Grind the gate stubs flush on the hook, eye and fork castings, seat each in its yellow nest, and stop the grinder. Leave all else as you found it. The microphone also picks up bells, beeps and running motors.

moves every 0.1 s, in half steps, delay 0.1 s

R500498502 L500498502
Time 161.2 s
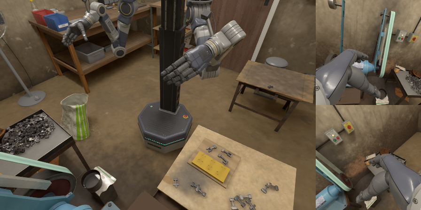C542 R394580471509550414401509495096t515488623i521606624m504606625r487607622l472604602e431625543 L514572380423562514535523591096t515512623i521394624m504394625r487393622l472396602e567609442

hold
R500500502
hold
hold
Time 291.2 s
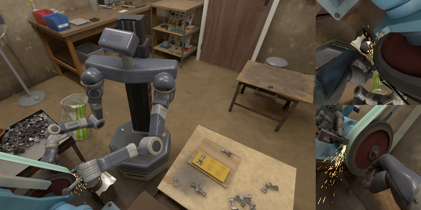C542 R370707352524581446508443418010t515529624i515565626m507544574r490540566l479540559e391719455 L403691351424528558476404514004t515459623i523439626m505439626r490460559l479463554e493675373

L497492494497494505500
L497492494
hold
hold
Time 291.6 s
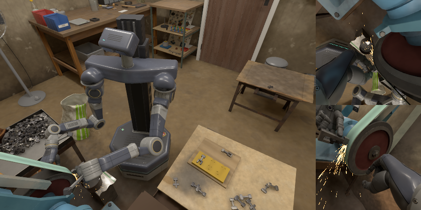C542 R370707352524581446508443418010t515529624i515565626m507544574r490540566l479540559e391719455 L403691351422528557476404514004t515458623i523439626m505439626r490460559l479463554e493676373

hold
hold
L497490494496496503500
L497488494
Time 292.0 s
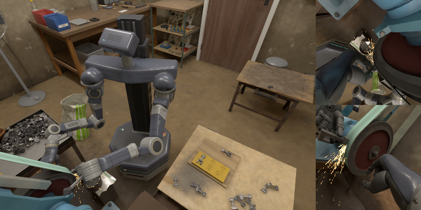C542 R370707352524581446508443418010t515529624i515565626m507544574r490540566l479540559e391719455 L403691351422528557476404514004t515458623i523439626m505439626r490460559l479463554e493676373

hold
L498490492498496502500
hold
hold
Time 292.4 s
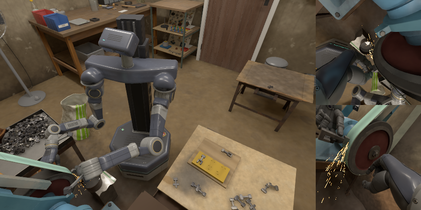C542 R370707352524581446508443418010t515529624i515565626m507544574r490540566l479540559e391719455 L403690351422528556476404515004t515458623i523439626m505439626r490460559l479463554e494676373

hold
hold
hold
hold
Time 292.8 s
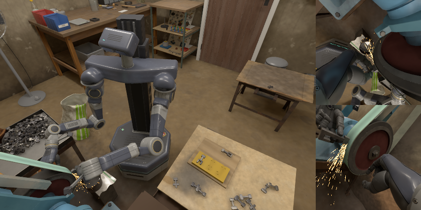C542 R370707352524581446508443418010t515529624i515565626m507544574r490540566l479540559e391719455 L403690351422528556476404515004t515458623i523439626m505439626r490460559l479463554e494676373

hold
hold
hold
hold
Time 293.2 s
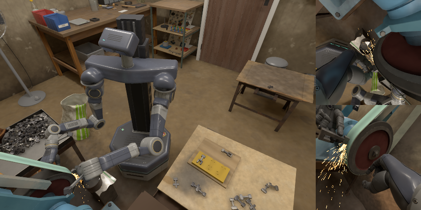C542 R370707352524581446508443418010t515529624i515565626m507544574r490540566l479540559e391719455 L403690351422528556476404515004t515458623i523439626m505439626r490460559l479463554e494676373

hold
hold
hold
hold
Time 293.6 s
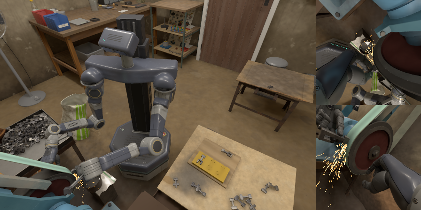C542 R370707352524581446508443418010t515529624i515565626m507544574r490540566l479540559e391719455 L403690351422528556476404515004t515458623i523439626m505439626r490460559l479463554e494676373

hold
hold
hold
hold
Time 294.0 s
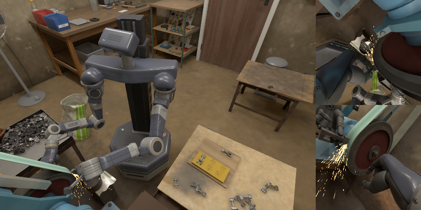C542 R370707352524581446508443418010t515529624i515565626m507544574r490540566l479540559e391719455 L403690351422528556476404515004t515458623i523439626m505439626r490460559l479463554e494676373

hold
hold
hold
hold
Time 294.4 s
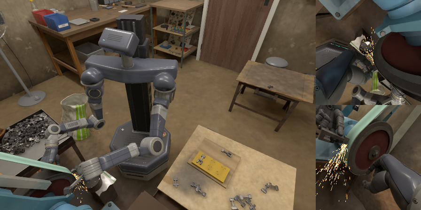C542 R370707352524581446508443418010t515529624i515565626m507544574r490540566l479540559e391719455 L403690351422528556476404515004t515458623i523439626m505439626r490460559l479463554e494676373

hold
hold
hold
hold
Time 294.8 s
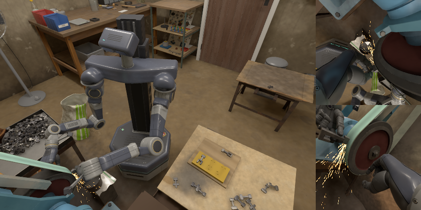C542 R370707352524581446508443418010t515529624i515565626m507544574r490540566l479540559e391719455 L403690351422528556476404515004t515458623i523439626m505439626r490460559l479463554e494676373

hold
hold
hold
hold
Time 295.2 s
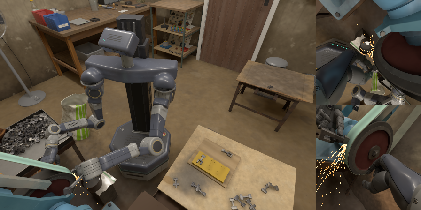C542 R370707352524581446508443418010t515529624i515565626m507544574r490540566l479540559e391719455 L403690351422528556476404515004t515458623i523439626m505439626r490460559l479463554e494676373

hold
L496492493497496505500
L498492492497494505500
Lm500511495
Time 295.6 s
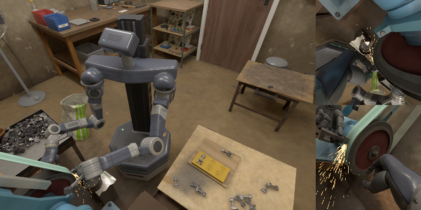C542 R370707352524581446508443418010t515529624i515565626m507544574r490540566l479540559e391719455 L403690351421528555477404515004t515458623i523439626m505439626r490460559l479463554e494676373

Lm500511496
hold
Li500507498
hold
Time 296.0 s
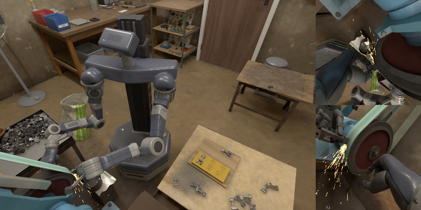C542 R370707352524581446508443418010t515529624i515565626m507544574r490540566l479540559e391719455 L403690351421528554477404515004t515458623i523439626m506438627r490460559l479463554e494677373

Lm499512495
hold
hold
hold
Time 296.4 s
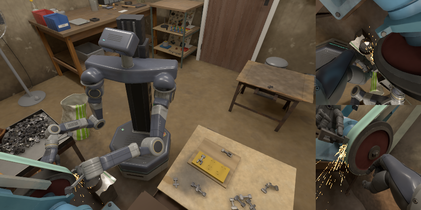C542 R370707352524581446508443418010t515529624i515565626m507544574r490540566l479540559e391719455 L403690351421528554477404515005t515457623i523438626m505438627r490460559l479463554e494677373

hold
hold
hold
hold
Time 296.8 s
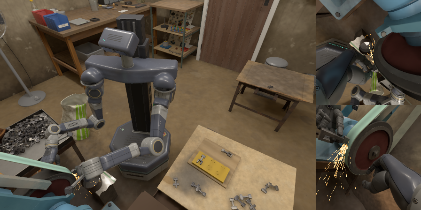C542 R370707352524581446508443418010t515529624i515565626m507544574r490540566l479540559e391719455 L403690351421528554477404515005t515457623i523438626m505438627r490460559l479463554e494677373

hold
hold
hold
hold
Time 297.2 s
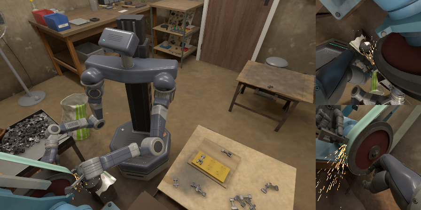C542 R370707352524581446508443418010t515529624i515565626m507544574r490540566l479540559e391719455 L403690351421528554477404515005t515457623i523438626m505438627r490460559l479463554e494677373

hold
hold
hold
hold
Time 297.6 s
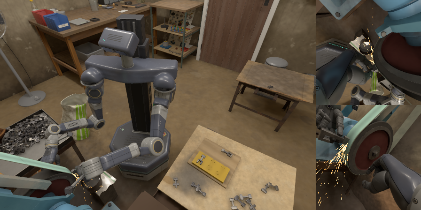C542 R370707352524581446508443418010t515529624i515565626m507544574r490540566l479540559e391719455 L403690351421528554477404515005t515457623i523438626m505438627r490460559l479463554e494677373

hold
hold
hold
hold
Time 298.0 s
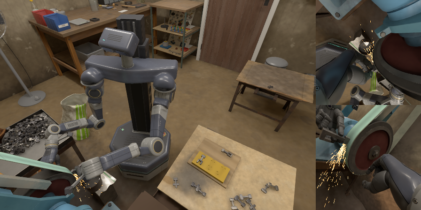C542 R370707352524581446508443418010t515529624i515565626m507544574r490540566l479540559e391719455 L403690350420527554477404515004t515457623i523438626m505438627r490460559l479463554e494677373

hold
L505494505m500511496
L513494514
L519498523i500506499
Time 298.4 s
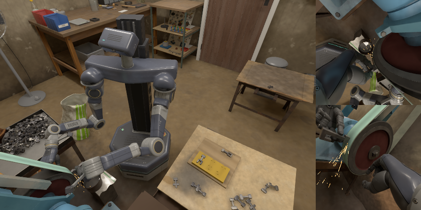C542 R370707352524581446508443418010t515529624i515565626m507544574r490540566l479540559e391719455 L403689351420527553477404515005t515457623i524438626m505438627r490460559l479463554e495677373

L519498525e521514502
L511498516
hold
hold
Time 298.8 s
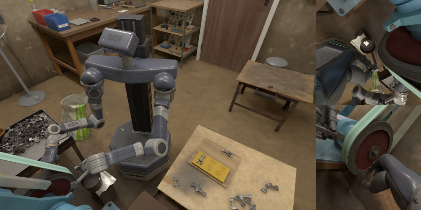C542 R370707352524581446508443418010t515529624i515565626m507544574r490540566l479540559e391719455 L406689355420527553478404515005t516457623i524437627m505438627r490460559l479463554e499680374

hold
hold
hold
hold
